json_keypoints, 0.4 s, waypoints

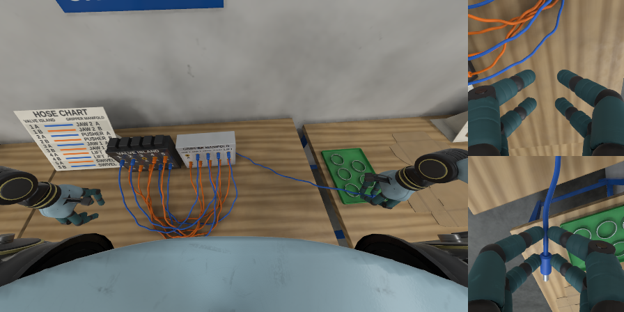R 275 -460 1051, 0 0 -100, 97 -23 0, 2, tips 19 -9 130, 19 9 130, -19 12 130, -19 -12 130. L 226 454 1062, 0 0 -100, -100 8 0, 23, tips 19 20 131, 19 -19 131, -19 -19 131, -19 19 131. Base. Head 0 60. Camera 120 0 1575, 51 0 -86, 0 -100 0
{"right": {"points": [274.7, -459.9, 1170.5, 263.9, -457.6, 1050.5, 285.4, -462.6, 1050.5], "thumb": [18.6, -9.1, 129.9], "index": [18.6, 9.1, 129.5], "middle": [-18.6, 11.7, 130.1], "ring": [-18.6, -12.3, 130.2]}, "left": {"points": [225.7, 453.6, 1182.1, 205.0, 455.3, 1062.0, 247.6, 452.1, 1062.2], "thumb": [18.8, 19.7, 131.1], "index": [18.6, -19.3, 130.8], "middle": [-18.6, -19.1, 130.7], "ring": [-18.6, 19.0, 131.0]}, "base": [0.0, 0.0, 0.000], "head": [0.002, 1.039]}

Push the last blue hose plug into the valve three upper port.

{"right": {"points": [274.1, -459.3, 1170.7, 264.2, -457.4, 1050.7, 283.9, -461.9, 1050.7], "thumb": [18.7, 10.2, 119.5], "index": [18.6, -19.1, 112.1], "middle": [-18.6, -18.7, 111.6], "ring": [-18.6, 18.9, 111.7]}, "left": {"points": [224.4, 454.1, 1182.0, 203.9, 455.4, 1061.8, 246.6, 452.2, 1062.2], "thumb": [18.8, 19.0, 131.0], "index": [18.6, -18.7, 130.7], "middle": [-18.6, -19.2, 130.7], "ring": [-18.6, 18.9, 131.0]}, "base": [-26.4, 1.2, -0.238], "head": [0.008, 1.034]}
